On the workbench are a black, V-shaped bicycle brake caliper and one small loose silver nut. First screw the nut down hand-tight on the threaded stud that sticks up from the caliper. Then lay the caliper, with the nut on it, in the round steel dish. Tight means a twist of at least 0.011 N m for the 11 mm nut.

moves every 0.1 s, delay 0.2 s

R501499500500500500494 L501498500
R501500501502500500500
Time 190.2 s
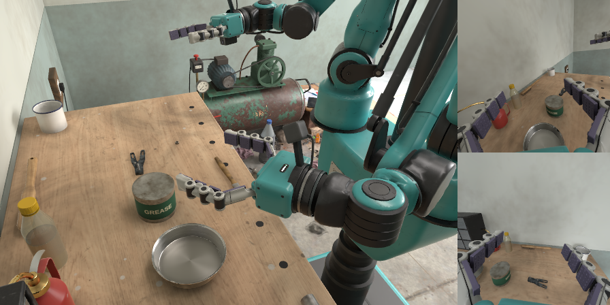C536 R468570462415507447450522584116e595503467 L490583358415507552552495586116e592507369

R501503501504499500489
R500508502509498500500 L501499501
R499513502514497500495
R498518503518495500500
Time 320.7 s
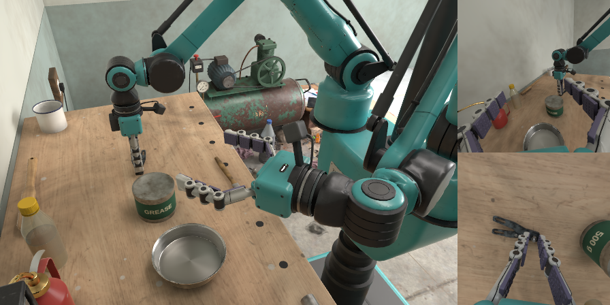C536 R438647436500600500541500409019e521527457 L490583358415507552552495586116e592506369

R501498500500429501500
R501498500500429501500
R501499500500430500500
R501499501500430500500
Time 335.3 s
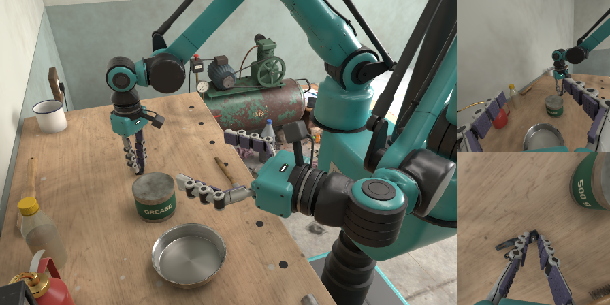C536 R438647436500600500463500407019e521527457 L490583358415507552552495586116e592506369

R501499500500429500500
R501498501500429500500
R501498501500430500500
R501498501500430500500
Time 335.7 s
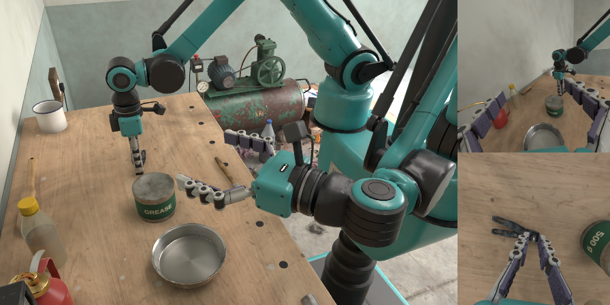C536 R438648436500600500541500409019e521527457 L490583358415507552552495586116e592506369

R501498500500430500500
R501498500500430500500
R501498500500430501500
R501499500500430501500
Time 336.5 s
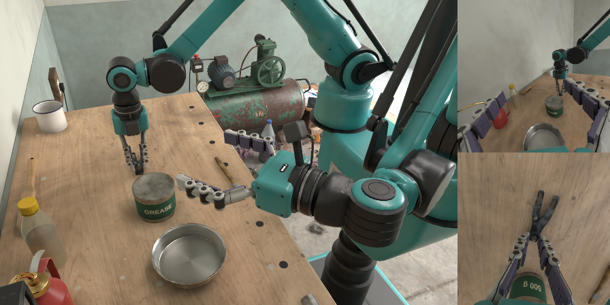C536 R438647436500600500589500545019e521527457 L490583358415507552552495586116e592506369

R501498500500441500500
R501498500500463500500
hold
hold
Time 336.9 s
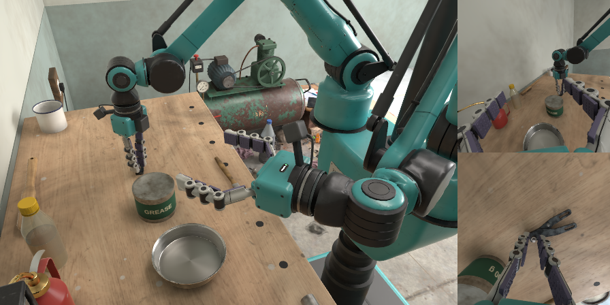C536 R438647436500600500536500593019e521527457 L490583358415507552552495586116e592506369

hold
hold
R501499500500500500489
hold
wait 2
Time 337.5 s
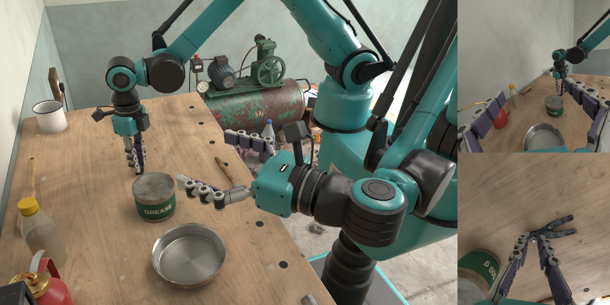C536 R438647436500600500528500596019e521527457 L490583358415507552552495586116e592506369

hold
R501498501
R501498501500504500497
R501499501500522500500
R501499501500544500500
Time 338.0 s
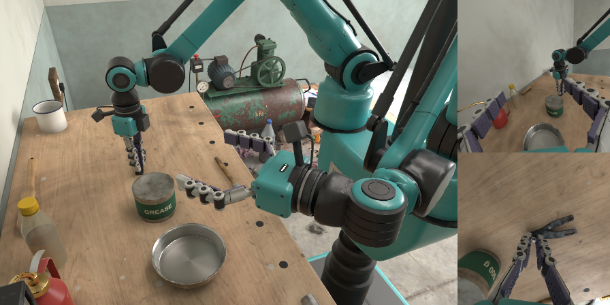C536 R438647436500600500528500596010e521527457 L490583358415507552552495586116e592506369

R501500500500560500500
R501500500500567500500
R501500500500569500500
R501500500500570500500
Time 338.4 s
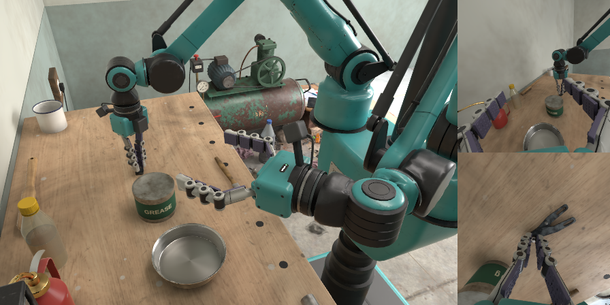C536 R438647436500600500562500579010e521527457 L490583358415507552552495586116e592506369

R501500500500570500500
R501500500500570500500
R501500500500570500500
R501500500500570500500
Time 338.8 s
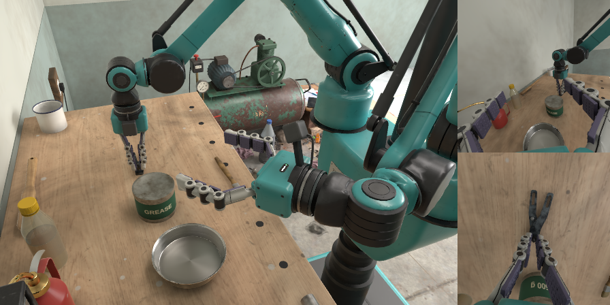C536 R438647436500600500599500511010e521527457 L490583358415507552552495586116e592506369

R501500500500570500500
R501500500500570500500
R501500500500570500500
R501500501499571500500
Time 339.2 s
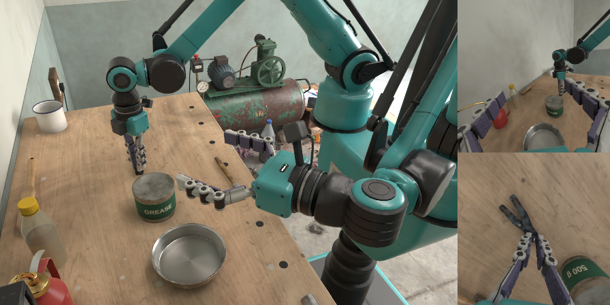C536 R438648436500600500577500436010e521527457 L490583358415507552552495586116e592506369

R501500501499571500500
R500500501499570500500
R500500500500570499500
R500500500500570499500
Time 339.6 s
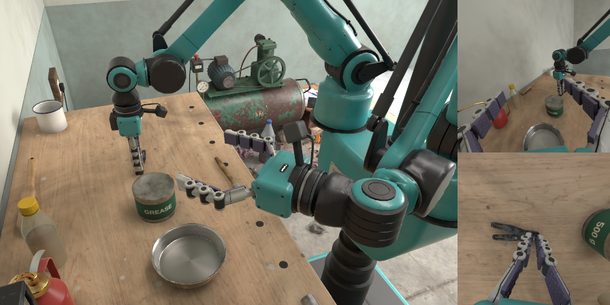C536 R438648436500600500506500400010e521527457 L490583358415507552552495586116e592506369

R501500500500570500500
R501500501500570500500
R501500501500570500500
R501500501500570500500
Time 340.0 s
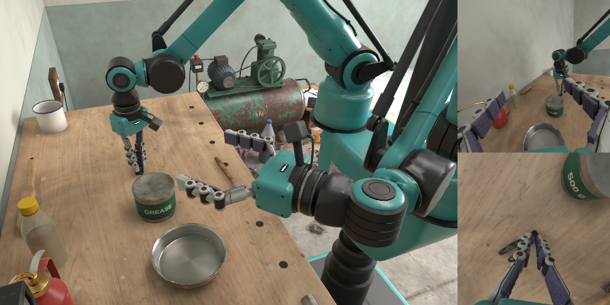C536 R438648436500600500433500426010e520527457 L490583358415507552552495586116e592506369

R501500501500570500500
R501500501500570500500
R501499501500571500500
R501499501500567500500
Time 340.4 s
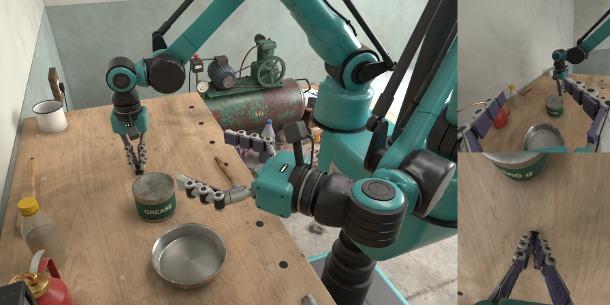C536 R438648436500600500400500497010e521527457 L490583358415507552552495586116e592506369

R501499501500548500500
R501499501500526500500
hold
hold
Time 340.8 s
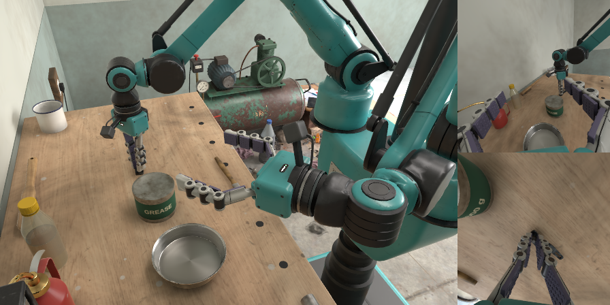C536 R438648436500600500425500566010e521527457 L490583358415507552552495586116e592506369

hold
hold
R501499500500500500509
hold
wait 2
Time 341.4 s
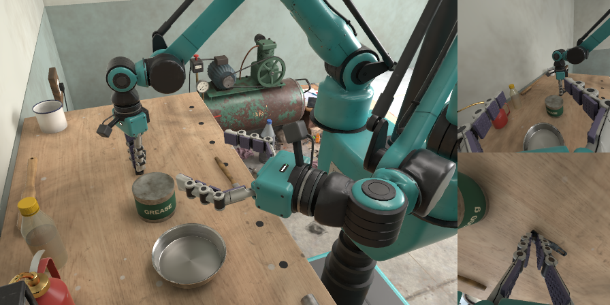C536 R438648436500600500430500572010e521527457 L490583358415507552552495586116e592506369

hold
hold
R500498501500488500500
R500498501500467500500
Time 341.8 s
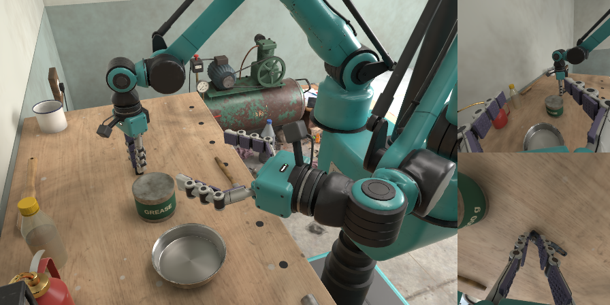C536 R438648436500600500430500572019e520527457 L490583358415507552552495586116e592506369

R501498501500447500500
R501498500500435501500
R501498500500431501500
R501498500500430500500
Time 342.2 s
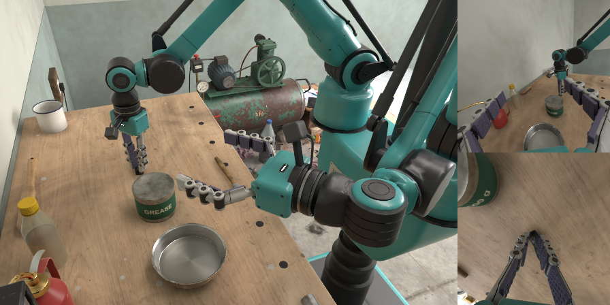C536 R438648436500600500409500540019e520527457 L490583358415507552552495586116e592506369

R501499500500430500500
R501499500500430500500
R501499500500430500500
R501498501500430500500
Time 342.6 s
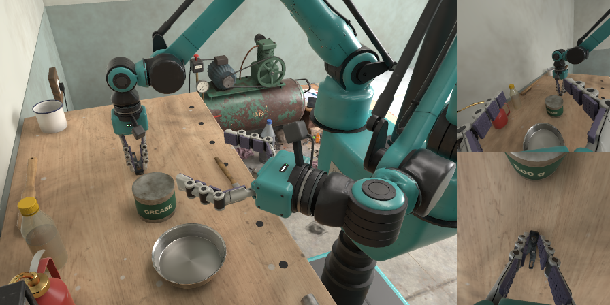C536 R438648436500600500407500462019e521527457 L490583358415507552552495586116e592506369

R501498501500430500500
R501498501500430500500
R501499500500430500500
R501499500500430500500
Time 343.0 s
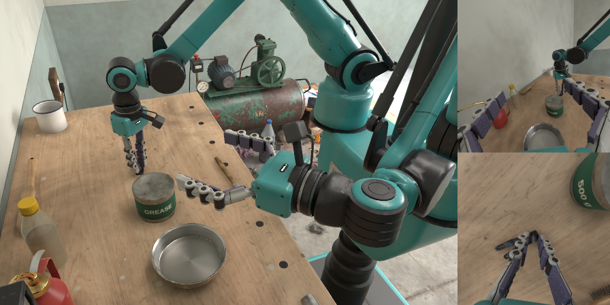C536 R438648436500600500463500407019e521527457 L490583358415507552552495586116e592506369

R501499500500430500500
R501498500500430501500
R500498501500429501500
R501498501500429501500
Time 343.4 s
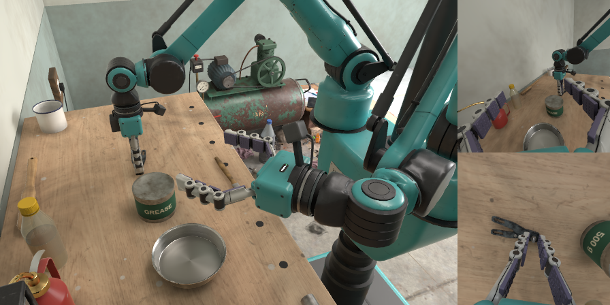C536 R438648436500600500541500409019e520527457 L490583358415507552552495586116e592506369

R501498501500430500500
R501498500500430500500
R501498500500430500500
R501499500500430500500
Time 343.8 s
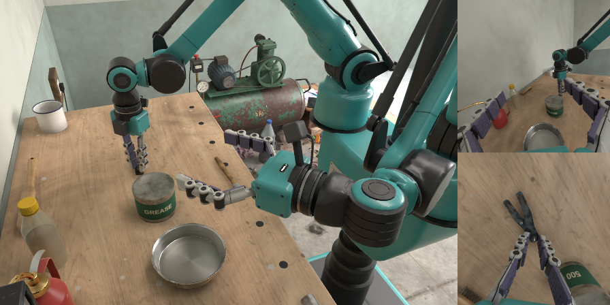C536 R438648436500600500594500467019e521527457 L490583358415507552552495586116e592506369

R501499500500430500500
R501499500500430501500
R500498501500430501500
R501498501500430501500
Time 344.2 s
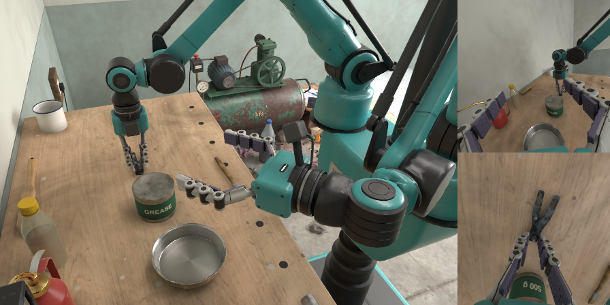C536 R438648436500600500589500545019e520527457 L490583358415507552552495586116e592506369

R501498501500442500500
R501498500500463500500
hold
hold
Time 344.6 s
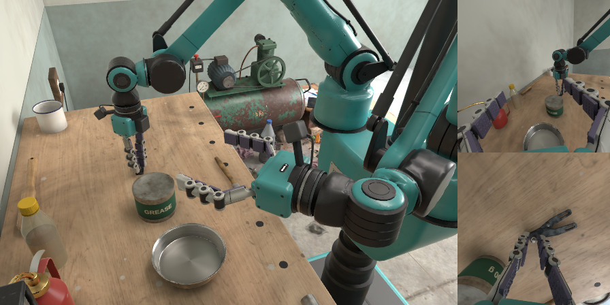C536 R438648436500600500536500593019e521527457 L490583358415507552552495586116e592506369

hold
hold
R501499501500500500489
hold
hold
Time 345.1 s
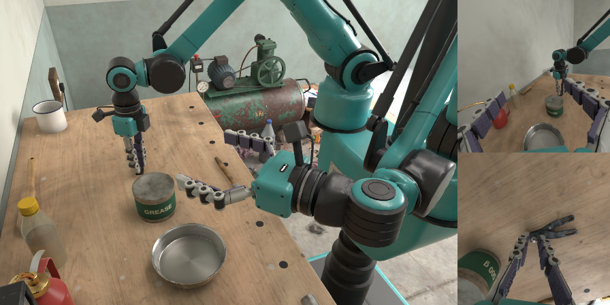C536 R438648436500600500527500596019e521527457 L490583358415507552552495586116e592506369

hold
R501499500500504500500
R501499500500522500497
R501500500500544500500
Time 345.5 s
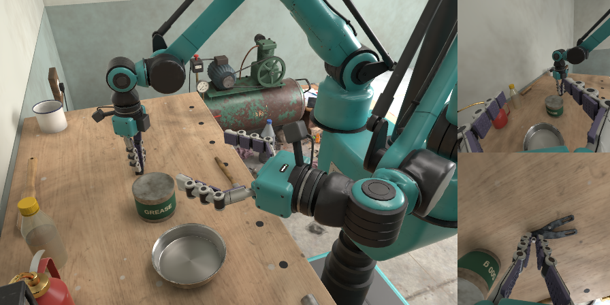C536 R438648436500600500528500596010e521527457 L490583358415507552552495586116e592506369

R501500501500560500500
R501500501500567500500
R501500501500570500500
R501500501500570500500
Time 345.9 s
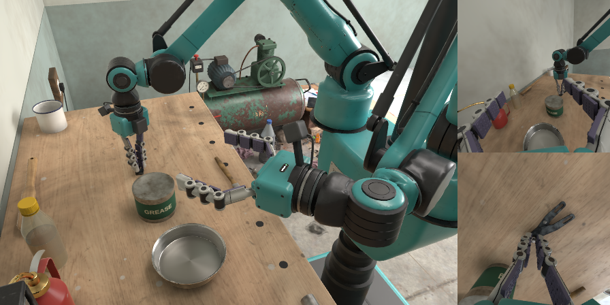C536 R438648436500600500569500572010e521527457 L490583358415507552552495586116e592506369

R501500500500571500500
R501500500500570500500
R501500500500571500500
R501500500500570500500
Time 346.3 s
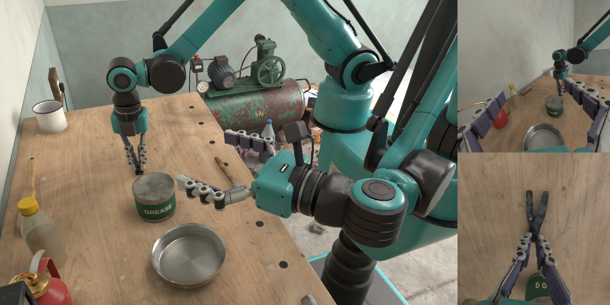C536 R438648436500600500600500501010e521527457 L490583358415507552552495586116e592506369

R500500501499570500500
R500500501499570500500
R500500501499571500500
R500500501500571499500
